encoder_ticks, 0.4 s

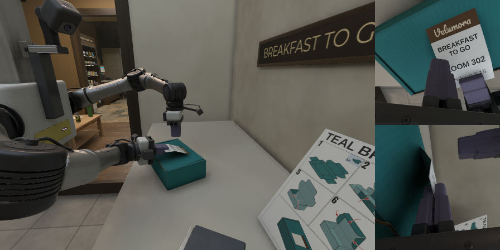R joints 92 40 -115 127 -16 -64 19, 537 -80 116, 91 40 -12, 11 5 99, 0. L joints 108 6 -108 71 113 -82 49, 585 -23 156, 0 0 -100, -19 -98 0, 0. Torso joints 200. Base. Camera 588 -704 408, 6 95 -30, 100 -7 -2
3095,2502,735,3494,1871,1315,2264,0,3277,2117,820,2855,3330,1119,2610,0,200,0,0,2048

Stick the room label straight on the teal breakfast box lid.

3071,2502,728,3482,1839,1316,2275,0,3210,2050,786,2752,3311,1161,2574,0,200,0,0,2048
